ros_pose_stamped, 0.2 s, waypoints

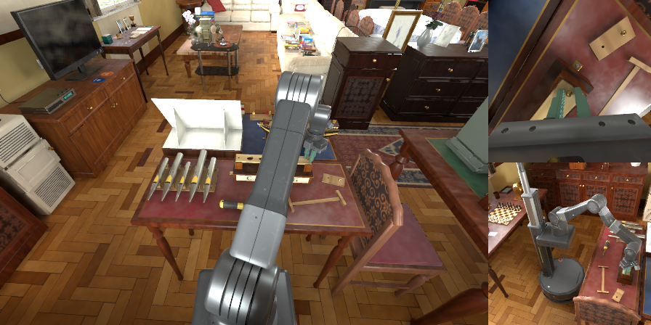R 667 -297 121, 0 0 -100, -77 -64 0, 18. Base. Head 0 43. Camera -84 -2 796, 73 0 -68, 0 -100 0
pose: {position: {x: 0.6668, y: -0.2969, z: 0.1214}, orientation: {x: 0.905, y: -0.426, z: 0.001, w: 0.002}}
gripper: {position: 0.0178}
base: {forward: 0.0000, left: 0.0000, turn_left: 0.000}
head: {pan: 0.000, tilt: 0.751}

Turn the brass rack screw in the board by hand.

pose: {position: {x: 0.6667, y: -0.2968, z: 0.1214}, orientation: {x: 0.983, y: -0.186, z: 0.001, w: 0.001}}
base: {forward: 0.0001, left: 0.0000, turn_left: 0.000}
